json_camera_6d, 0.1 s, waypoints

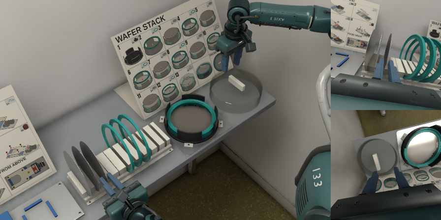R 213 -148 1310, 1 67 74, -78 47 -41, 44. L -161 193 1110, -61 -49 63, 79 -47 40, 13. Base. Camera 1920, -2 -67 -74
{"right": {"position": [0.213, -0.148, 1.310], "rotation": [0.623, 0.576, -0.529, -0.782, 0.470, -0.410], "gripper": 0.044}, "left": {"position": [-0.161, 0.193, 1.110], "rotation": [-0.099, -0.738, -0.667, 0.789, -0.467, 0.399], "gripper": 0.013}, "base": [0.000, 0.000, 0.000]}

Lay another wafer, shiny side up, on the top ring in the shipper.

{"right": {"position": [0.213, -0.148, 1.309], "rotation": [0.634, 0.567, -0.526, -0.773, 0.477, -0.418], "gripper": 0.044}, "left": {"position": [-0.160, 0.193, 1.110], "rotation": [-0.099, -0.737, -0.668, 0.790, -0.467, 0.398], "gripper": 0.000}, "base": [0.000, -0.001, 0.000]}
